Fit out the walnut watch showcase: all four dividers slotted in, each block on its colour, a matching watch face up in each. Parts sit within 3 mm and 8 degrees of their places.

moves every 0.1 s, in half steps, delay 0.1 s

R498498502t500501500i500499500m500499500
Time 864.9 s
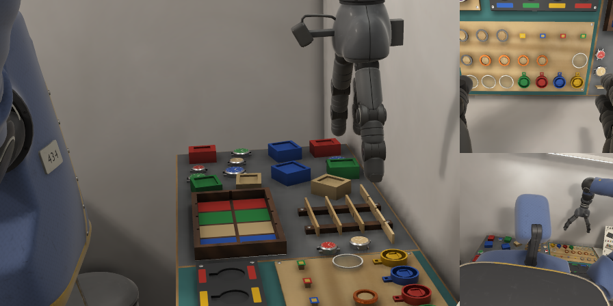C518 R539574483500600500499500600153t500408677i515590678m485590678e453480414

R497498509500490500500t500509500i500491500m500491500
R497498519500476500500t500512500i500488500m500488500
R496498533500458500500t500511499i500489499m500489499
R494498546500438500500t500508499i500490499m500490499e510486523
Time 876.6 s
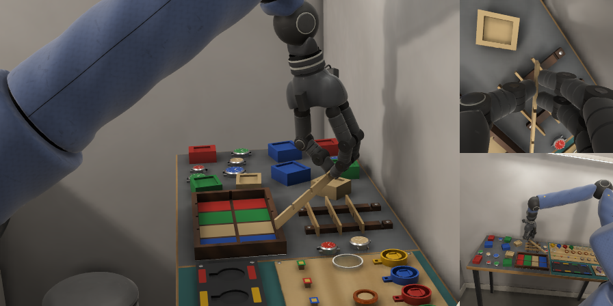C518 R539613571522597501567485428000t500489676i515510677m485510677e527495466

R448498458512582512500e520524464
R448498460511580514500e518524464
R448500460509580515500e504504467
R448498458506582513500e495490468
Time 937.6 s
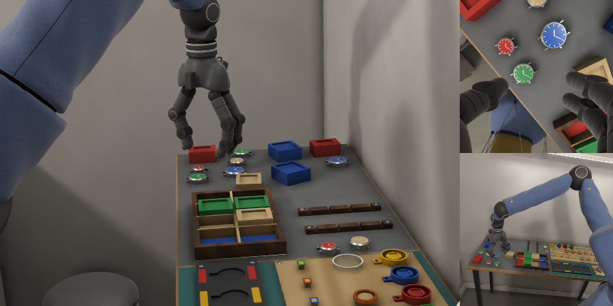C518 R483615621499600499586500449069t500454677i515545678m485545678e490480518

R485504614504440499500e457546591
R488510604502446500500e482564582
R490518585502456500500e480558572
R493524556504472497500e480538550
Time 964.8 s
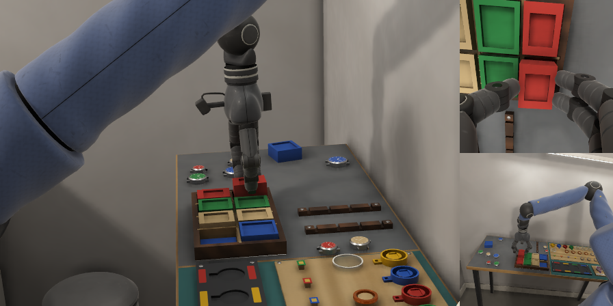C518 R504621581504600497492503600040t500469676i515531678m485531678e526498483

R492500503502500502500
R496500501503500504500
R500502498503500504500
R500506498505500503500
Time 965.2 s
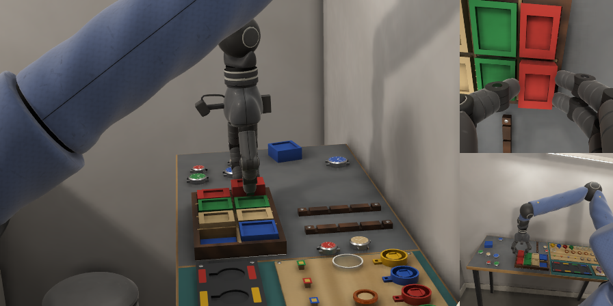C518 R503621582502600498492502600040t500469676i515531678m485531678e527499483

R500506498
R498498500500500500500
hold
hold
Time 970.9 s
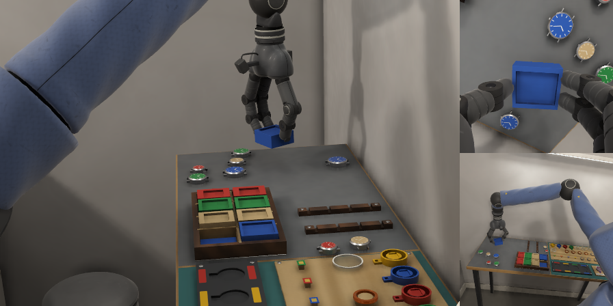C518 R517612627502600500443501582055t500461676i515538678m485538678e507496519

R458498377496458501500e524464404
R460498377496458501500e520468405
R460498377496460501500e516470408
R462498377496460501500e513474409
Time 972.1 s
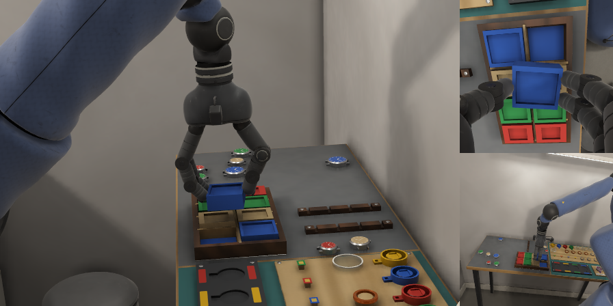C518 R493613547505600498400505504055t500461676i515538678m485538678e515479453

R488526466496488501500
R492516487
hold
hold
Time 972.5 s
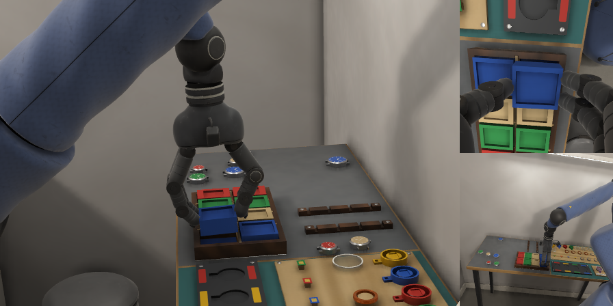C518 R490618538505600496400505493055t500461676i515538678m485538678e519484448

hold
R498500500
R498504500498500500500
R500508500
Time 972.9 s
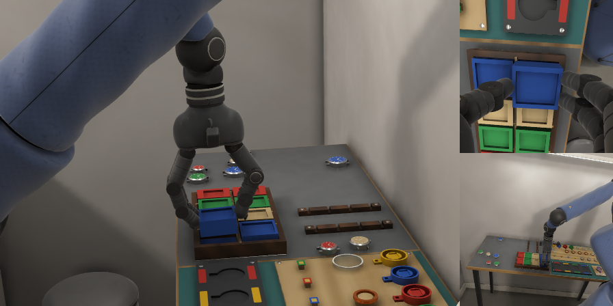C518 R490618538505600496400504493055t500461676i515538678m485538678e520484449

R500510500
R498510500
R496506501
R492502503
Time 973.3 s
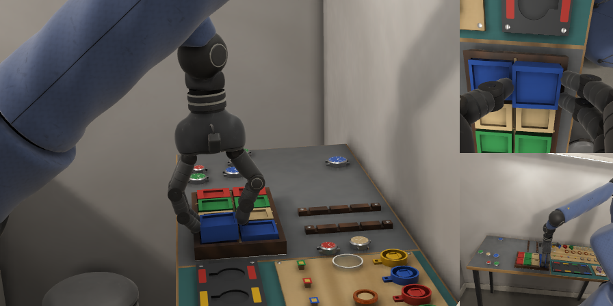C518 R490621538504600495400504493055t500461676i515538678m485538678e521485450

R494500503
R498502500502500502500
R500504498505500503500
R500506498505500505500
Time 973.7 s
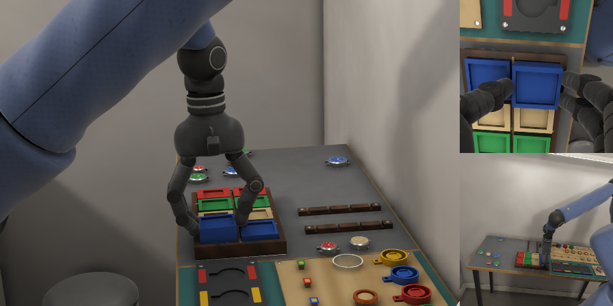C518 R490622538504600496400503493055t500461676i515538678m485538678e521486450

hold
R498500500
hold
hold
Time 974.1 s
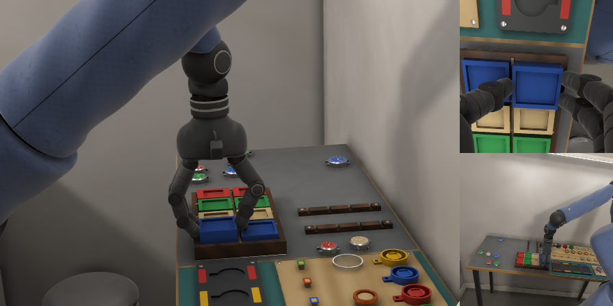C518 R490623538502600498400502493055t500461676i515538678m485538678e523488448

Rt500512497
Rt500506499i500495499m500495499
Rt500499500i500501500m500501500
Rt500498500i500502500m500502500
Rt500497500i500503500m500503500
Rt500497500i500503500m500503500
Rt500497500
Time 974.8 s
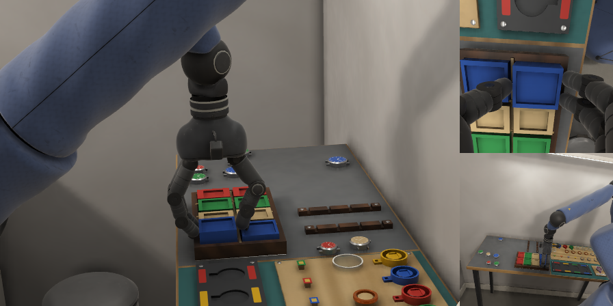C518 R490623538502600498400502493060t500459676i515541678m485541678e523488448

Ri500501500
Rt500498500
Rt500498500
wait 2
R498480500
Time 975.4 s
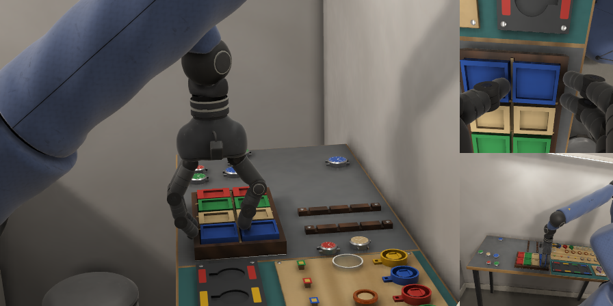C518 R490623538502600498400502493064t500456676i515542678m485542678e523488448

R498462500t500499501e486484480
R496452501t500500501e480478477
R496452501t500501500
R498470500
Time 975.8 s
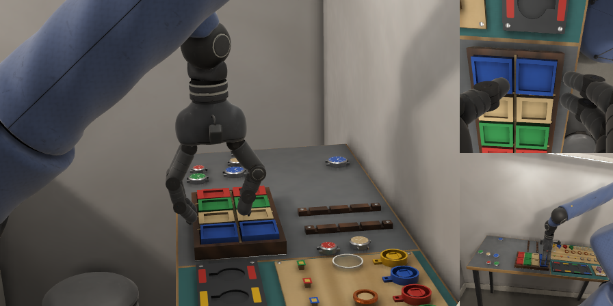C518 R490615538502600498400502494065t500455677i515542678m485542678e520485445

hold
hold
hold
hold
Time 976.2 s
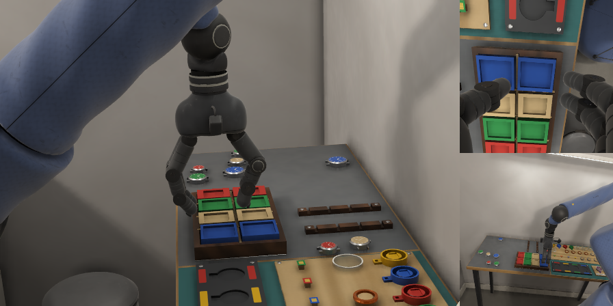C518 R490613538502600498400501494064t500456676i515542678m485542678e519484443

Rt500493503i500507502m500507502
Rt500479505i500519503m500519503
Rt500463502i500535502m500535502
Rt500463498i500535499m500535499
Rt500477496
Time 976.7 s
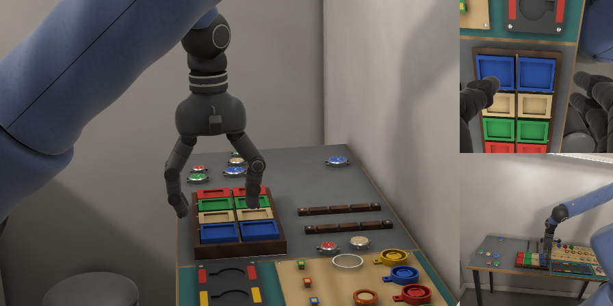C518 R490613538502600498400501494105t500435681i515562682m485562682e519483443

Rt500488497i500515497m500515497
Rt500492498m500508498
hold
R496496503500498500500t500504499i500497499m500497499
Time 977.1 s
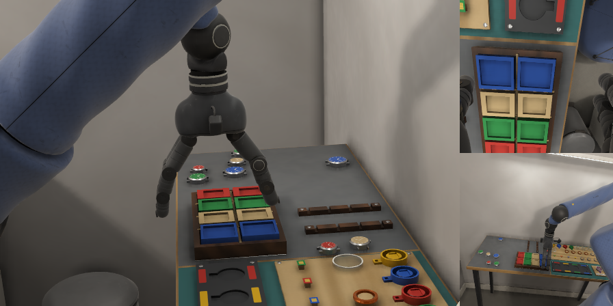C518 R490613538502600498400501493153t500409677i515589679m485589679e519483443

R499496518500488500500t500514500i500489500m500489500
R500498535500478500500i500489500m500489500
R500498547500474500500t500510499i500489499m500490499
R501498551500470500500t500507499i500490499m500490499
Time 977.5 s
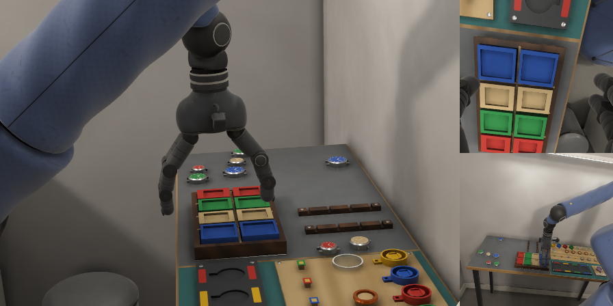C518 R490613542501600498401501485138t500419677i515580679m485580679e519483447

R501498551500468500500t500506500i500489500m500490500e496494545
R500498549500470500500t500506500i500488500m500488500e493494544
R501498551500470500500t500507500i500488500m500488500e495498541
R501498551502468500500t500508500i500488500m500489500e495500541
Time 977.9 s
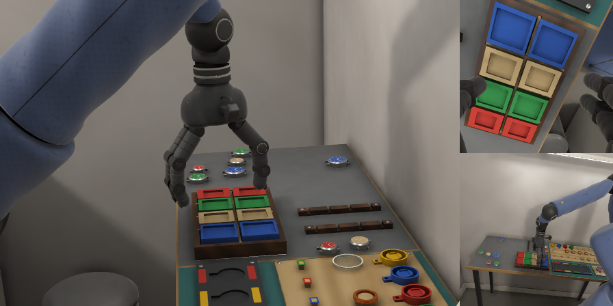C518 R491613553501600498407500463117t500427677i515566678m485567678e517482458

R501498551502468500500t500508500i500488500m500488500e495500539
R501496551500470502500t500508500i500488500m500488500e495500541
R501498551500470502500t500509500i500488495m500488497
R501498551502470500500t500509500i500488489m500488490
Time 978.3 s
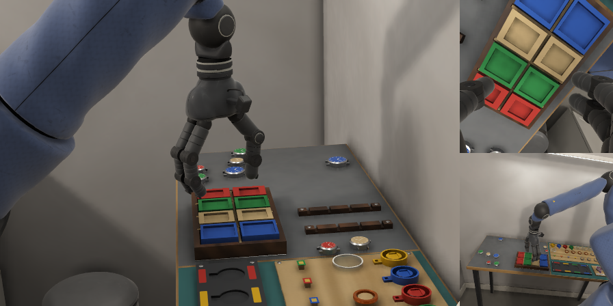C518 R492613564501600498419499441092t500437677i515551678m485552678e515481468

R501498551502470500500t500510500i500487483m500487484
R501496551502470500500t500509500i500496493m500490486
R501498551502468500500t500512492i500497493m500496492
R501498551500468500500t500512487i500498497m500499497e485498543
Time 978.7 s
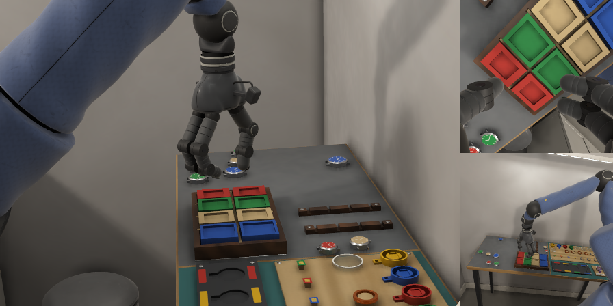C518 R493613575501600498435499424064t500449677i515535663m485535663e513481478

R501498551500470500500t500512484e481496544
R501498551502470500500t500507495i500498498m500498499
R501498551502470500500t500499502i500500499m500499500
R501498551502470500500t500500498
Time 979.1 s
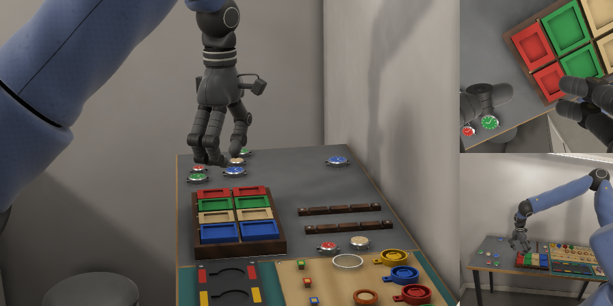C518 R493613587501600498455499411047t500464662i515533660m485534660e509480487

R501498551502470500500t500501499i500499500m500499500
R501498551502468500500t500504498i500496499m500497499
R501496551502468500500t500501497i500500501m500501500
R501498551500470500500
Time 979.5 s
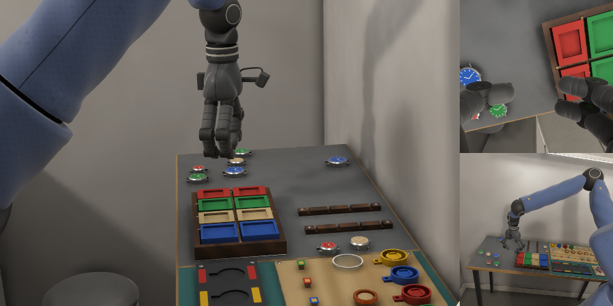C518 R494613598500600499478499403045t500464662i515532660m485532660e505480497

R501498551500470500500i500502501
R501498551502470500500t500500499i500501500e475502543
R501498551502470500500
R501498551502470500500
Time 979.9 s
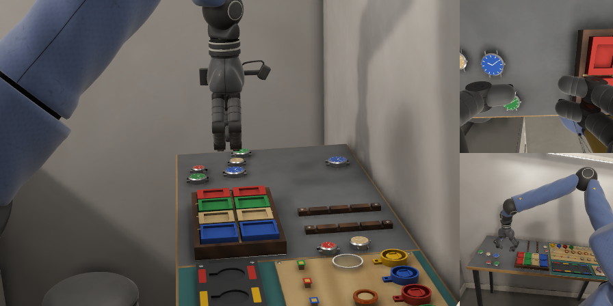C518 R495613609500600499501499400046t500465659i515533660m485533660e500481507

R501498551502468500500
R500500549502470500500
R500508547502472500500e493524542
R499518543502474500500e509536541
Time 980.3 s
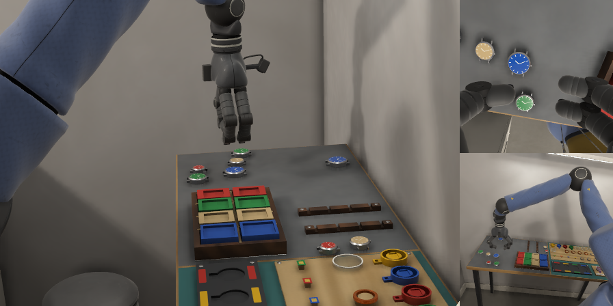C518 R496613620500600499524499403046t500465659i515533660m485534660e494482516

R501530530502482500500e514538534
R501542516500490500500
R499546506
R496548501
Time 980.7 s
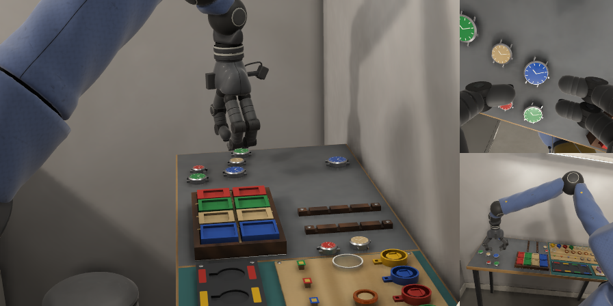C518 R496621627499600499539499408046t500465659i515533660m485534660e496490524

R496542499502500498500
R498534500
R498518500
hold
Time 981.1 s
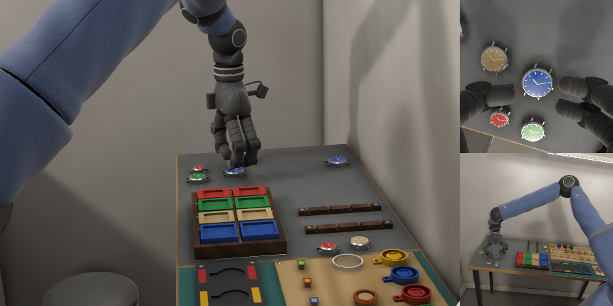C518 R496630627500600500539499408046t500465659i515533660m485534660e498493526

hold
hold
R498508502
R500520502e522530508
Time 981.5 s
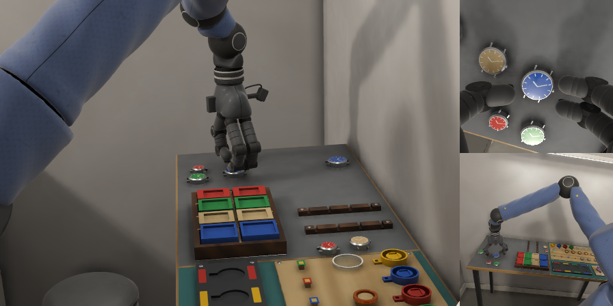C518 R496631627500600500539500408046t500465659i515533660m485534660e499494526

R500522502e528536507
R500516500t500503500i500497500m500497500e523530504
R496508501t500500501i500498499m500499499
R496504499t500503499i500495499m500496499
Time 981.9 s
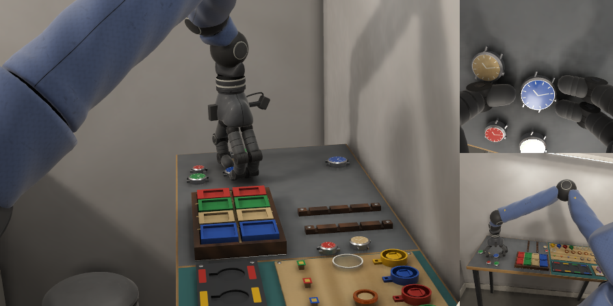C518 R497635628500600500539500408043t500466659i515532660m485532660e503500527

Rt500502500i500499500m500499500
Rt500504499i500499500m500499500
Rt500505499i500498500m500497500
Rt500505498i500497499
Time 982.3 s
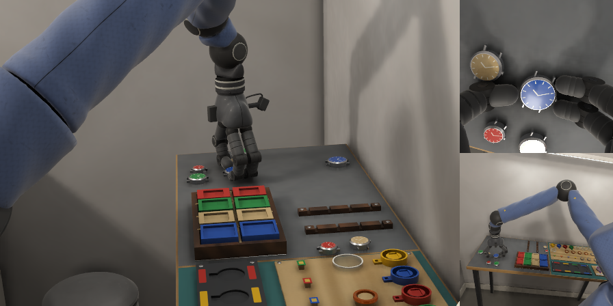C518 R496636627500600500539500408039t500469658i515530659m485531659e503500527

Rt500504499m500497499
Ri500497499m500498499
R498496500i500497500m500498500
Ri500496500
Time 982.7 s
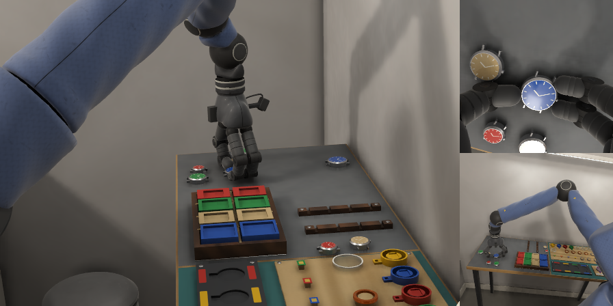C518 R497636627500600500539500408035t500472658i515529659m485528659e503500527

Rt500503499m500497499
Rt500504499i500496499m500497499
hold
R496494501
R498472500i500496499
R499448496500500502500
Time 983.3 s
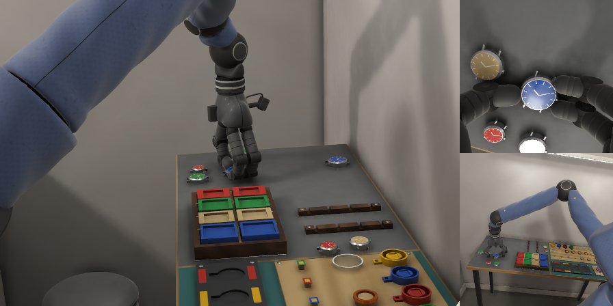C518 R496635628500600500539500408034t500472658i515528660m485528659e503499527

R501426471
R504420442
R509438409
R513470386e530464403
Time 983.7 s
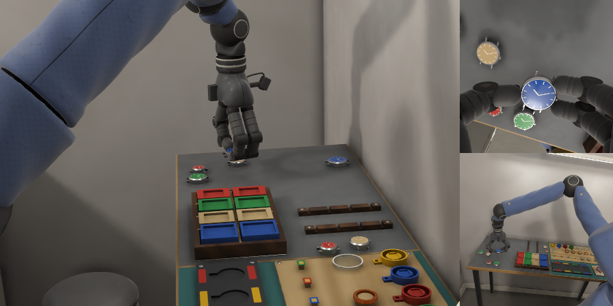C518 R497622621500600500539501408034t500472658i515528660m485528659e503491517

R515490376498502500500
R512496372
R512498372498502500500
R512498372e530490391
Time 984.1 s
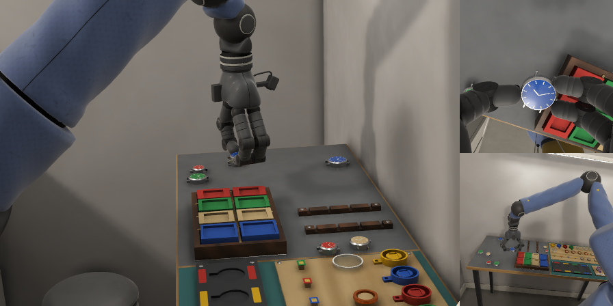C518 R500618595500600501538501407034t500472658i515528660m485528659e511484493

R512498372e522490393
R515498374498502500500e521494389
R515498374e519500387
R513502374e515506386
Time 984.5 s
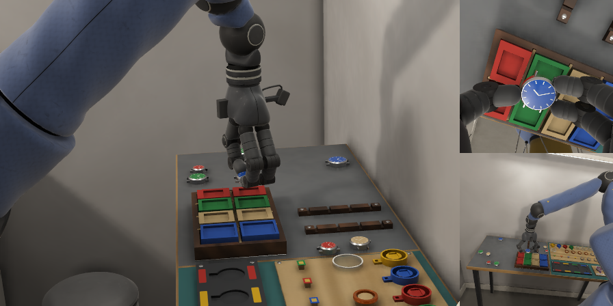C518 R503618567500600501537501407034t500472658i515528660m485528659e516482467

R510506385e512512396
R510514403496502501500e515520414
R507526444e529536454
R501534480t500504499m500497500e541550489
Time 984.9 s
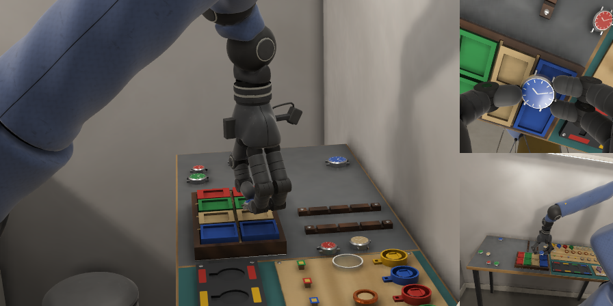C518 R506620542500600501536501407032t500473658i515527660m485527659e519484443

R498522498498500498500e529534505
Ri500496499
Rm500496499
Rt500505498
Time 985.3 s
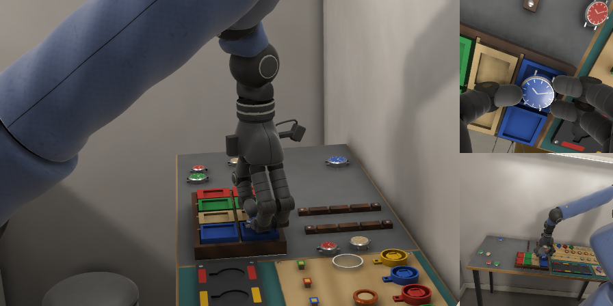C518 R507625539500600500536500407032t500473659i515527660m485527660e524490442

hold
R498502502504504501500e517524481
R494506503509506505500e530544462
R496506501509504503500e529544467
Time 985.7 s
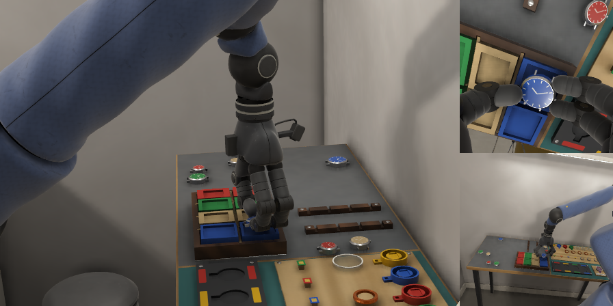C518 R506625539500600501535501406032t500473659i515527660m485527660e525492441

R498504500t500504498i500497499m500497499
Rt500501500i500499500m500499500e511518494
Rt500499500i500501500m500501500
Rt500498500i500503500m500502500
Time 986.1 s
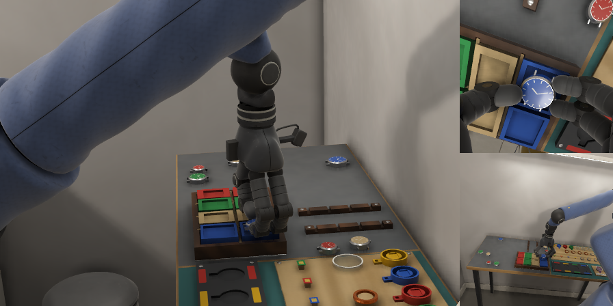C518 R506626540498600505533505406032t500473659i515527660m485527660e529497437

Rt500496500i500504500m500504500
Rt500496500
hold
hold
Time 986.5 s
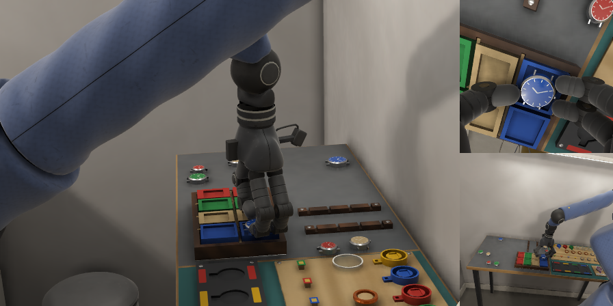C518 R506626540498600505533505406038t500469659i515530660m485530660e529498437

hold
hold
R496486501e505508491
R496472501e507514484
R498456500e507514481
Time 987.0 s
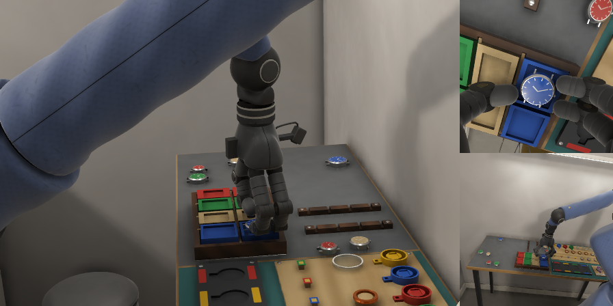C518 R506625540498600505533505406040t500468659i515531660m485531660e530498436

R498446500
R498448500
R496458501
R496476501
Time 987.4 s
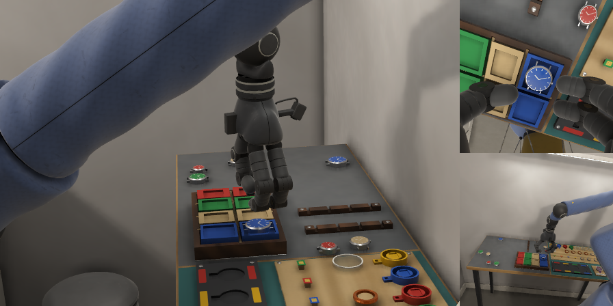C518 R506614540499600505533505406040t500468659i515531660m485531660e529498433

hold
hold
Rt500499500i500501501m500501501
Rt500493507i500507507m500507507
Rt500476517i500525517m500526517
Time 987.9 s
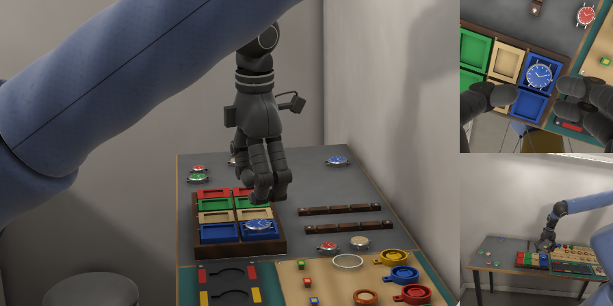C518 R506613540498600505533505406041t500468659i515531660m485531660e528496432

Rt500457519i500545518m500545518
R498498500t500452509i500549509m500549509
Rt500471502i500532501m500532501
Rt500482497i500515498m500515498
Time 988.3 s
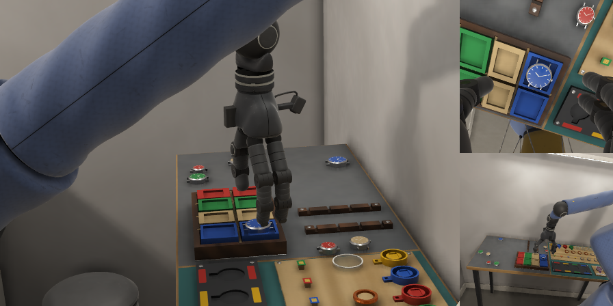C518 R506613540498600505533505406128t500426679i515576680m485576680e528496432

hold
Rm500501500
R498498500500502500500t500504500i500495500m500495500
R502498500500512500500t500513500i500488500m500487500
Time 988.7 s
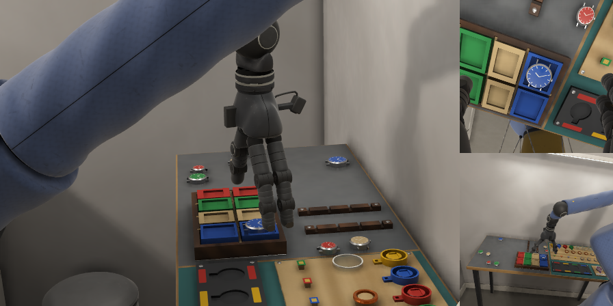C518 R506613540498600505533505406153t500408677i515591678m485591678e528497432

R508498499498524502500i500488500m500488500
R510496496498532502500t500510500i500489500m500489500
R512496498498534500500t500507500i500489500m500489500e503504493
R512496498498536500500t500506500i500489500m500489500e501502496
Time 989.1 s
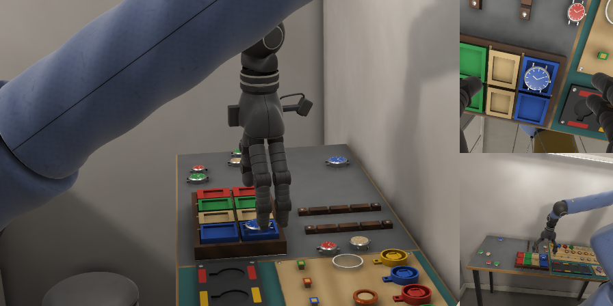C518 R508613539498600505517505402133t500421677i515577678m485577678e529498431

R512498498498536500500t500506500i500489500m500489500e503506493
R511498496498536500500t500506500i500489500m500489500e505510493
R511498496498536500500t500507500i500489500m500489500e507510493
R512498498498536500500t500508500i500489500m500489500e507508493
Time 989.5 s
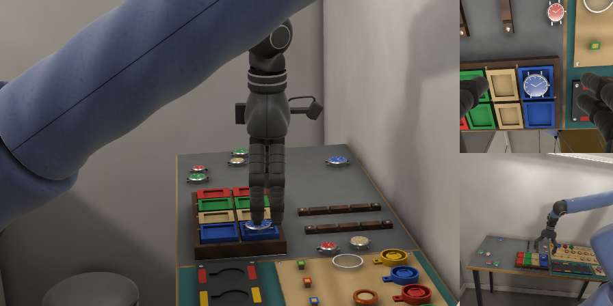C518 R512613538498600504486504401108t500430677i515561678m485561678e529499430

R512498498498536500500t500509500i500489500m500488500e505508493
R512496498498536500500t500509500i500488500m500488500e507510493
R511496496498536500500t500509500i500488500m500488500e507510493
R511498496498536500500t500509500i500488500m500488500e505508493
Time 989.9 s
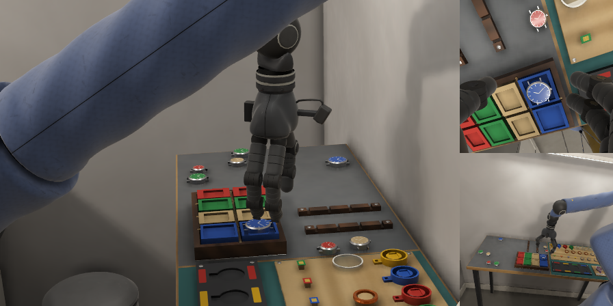C518 R514613538498600503463502407087t500440677i515549678m485549678e530500430

R512500498498536500500t500509500i500488500m500488500e505508493
R512498498500536500500t500510500i500495500m500495500e505510493
R510496498500536500500t500511500i500494500m500495500
R510496496498536500500t500512500
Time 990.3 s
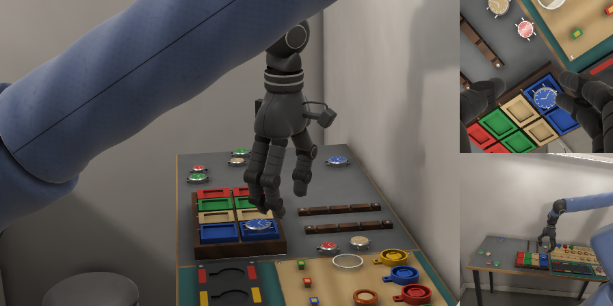C518 R518613537499600503439501421063t500451677i515536678m485536678e530501429

R512498498498536500500t500508500i500499500m500499500
R512498498498536500500t500503499i500496499m500496499
R511498496498536500500t500504500i500499500m500499500e503506495
R511496496498536500500t500504499i500498499m500498499e501504496
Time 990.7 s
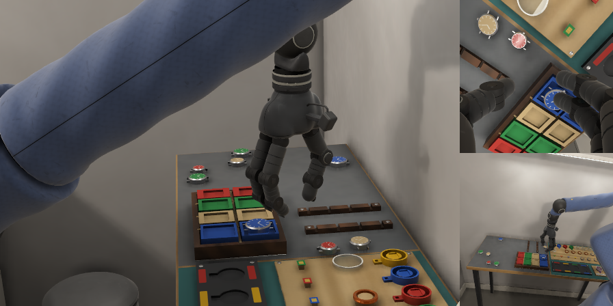C518 R521613536499600502417500444048t500462677i515532678m485532678e531503428

R512496498498536500500t500506498i500496499m500497499e503506495
R512498498500536500500t500502500i500501500m500501500
R512498498500536498500
R511498496498536498500m500502501
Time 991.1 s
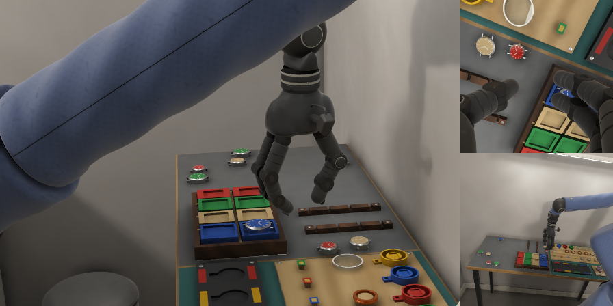C518 R524613535498600502406499466041t500467676i515530677m485531677e532503427

R511496496498536500500
R512496498498536500500e503506495
R512498498498536500500e502504498
R512498498498536500500e504506497
